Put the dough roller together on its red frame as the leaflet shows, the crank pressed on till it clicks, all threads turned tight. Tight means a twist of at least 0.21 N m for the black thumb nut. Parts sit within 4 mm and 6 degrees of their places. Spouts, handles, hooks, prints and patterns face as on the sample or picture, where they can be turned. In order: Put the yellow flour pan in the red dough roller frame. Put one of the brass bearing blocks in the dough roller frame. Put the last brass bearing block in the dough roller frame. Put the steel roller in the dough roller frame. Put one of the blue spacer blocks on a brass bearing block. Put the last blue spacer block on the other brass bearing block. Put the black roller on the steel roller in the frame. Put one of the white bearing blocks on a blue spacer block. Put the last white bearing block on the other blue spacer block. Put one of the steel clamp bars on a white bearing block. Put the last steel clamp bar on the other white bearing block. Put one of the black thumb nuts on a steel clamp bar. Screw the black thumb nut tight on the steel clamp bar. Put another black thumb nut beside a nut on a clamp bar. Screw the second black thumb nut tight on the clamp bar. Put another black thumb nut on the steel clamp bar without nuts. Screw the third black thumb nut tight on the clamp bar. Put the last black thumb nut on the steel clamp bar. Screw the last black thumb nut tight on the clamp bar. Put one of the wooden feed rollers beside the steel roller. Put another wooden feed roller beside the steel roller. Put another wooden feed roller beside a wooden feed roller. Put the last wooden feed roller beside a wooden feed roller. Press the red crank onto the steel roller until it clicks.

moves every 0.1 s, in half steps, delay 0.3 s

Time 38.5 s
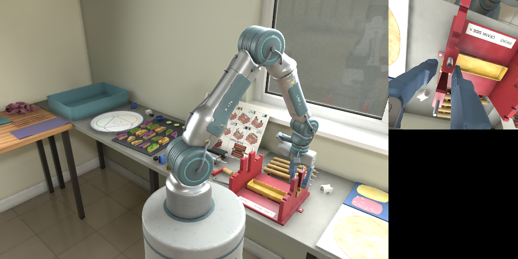C526 R601683506499600500424499565034e549542481

R440436525498496501500
R422456535498494501505
R409474541500494500500
R403484542501494502500
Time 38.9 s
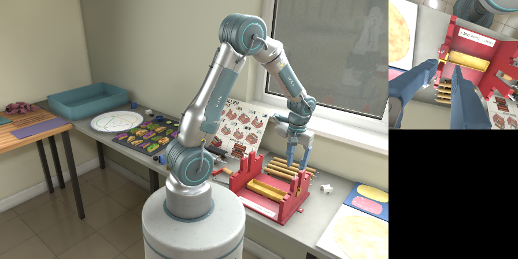C526 R594661509500600500424500564034e534533475

R400490541501494502500
R399492542501494502500
R400494543501494502500
R400494543501494502500
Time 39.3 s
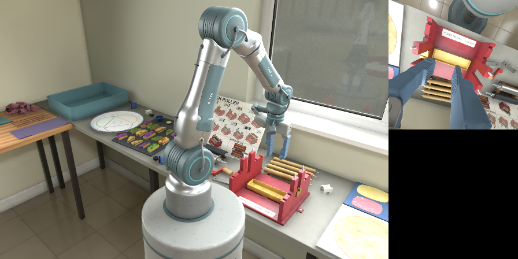C526 R575656518500600500421500561039e520529474

R401494544501494502500
R400492543501494502500
R401492543501494502500
R402492543502494503500
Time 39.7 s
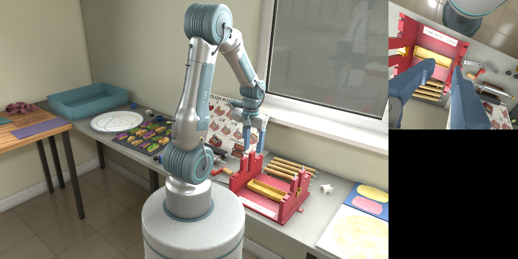C526 R553655527501600500418501557039e510526472

R399494543502492503500
R399494542501492502500
R399494542501494502500
R401494544502494503500
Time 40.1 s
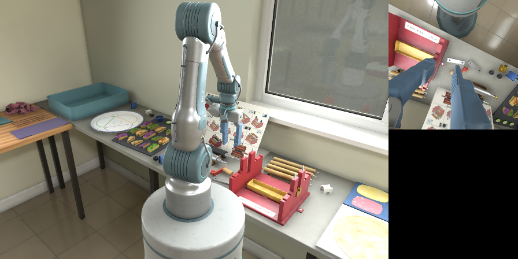C526 R531653537501600500415501553039e503525472

R401496545502494503500
R403502543501494502500
R407514546501494502500
R414530547
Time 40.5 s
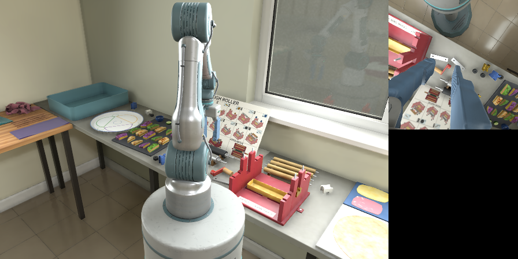C526 R509652547501600500413501549039e499526474

R425548547502498504500
R434564547
R445578546501498502500
R451586545
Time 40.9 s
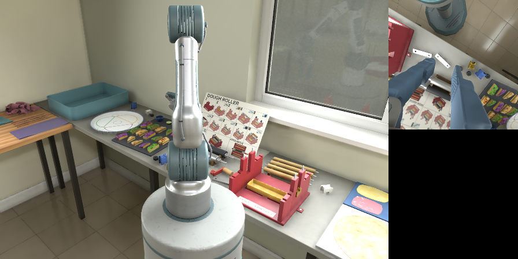C526 R490657557501600500411501546039e495528484

R452588544
R454588543
R458588541
R462584536
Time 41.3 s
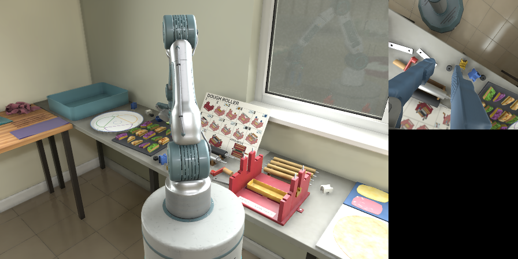C526 R478674567501600499411501545039e489536503

R469572528
R478556520
R487536511
R495518503
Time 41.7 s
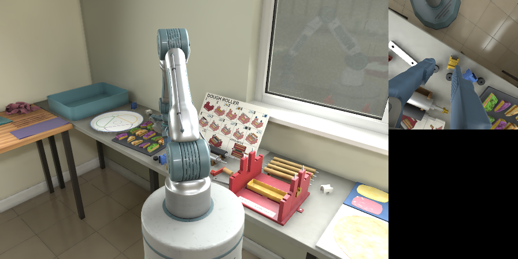C526 R469693575501600499411501545039e482548520

R498506501
R500502500
hold
R501500497
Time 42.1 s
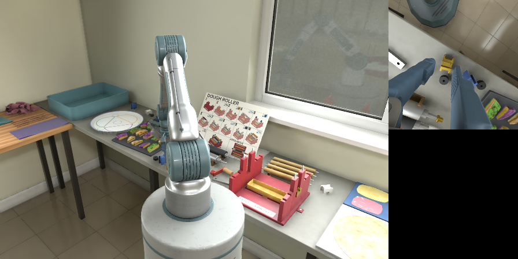C526 R467700578500600499411500545039e479555527

hold
hold
hold
hold
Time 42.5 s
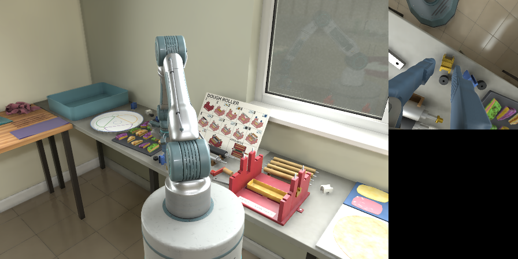C526 R467700578500600500411500545039e479555527

hold
R500496496
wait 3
R499502498
R501508497
R501518497
R500524496502502499500
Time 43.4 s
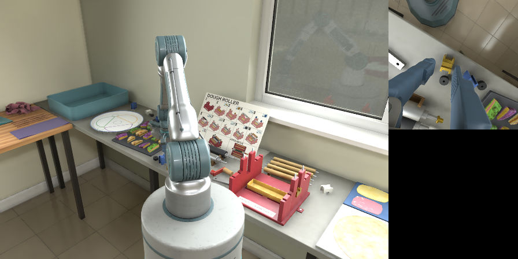C526 R467700577500600500411500545039e479555527

R498526496
R498524496
R499516498
R501508497501500502478
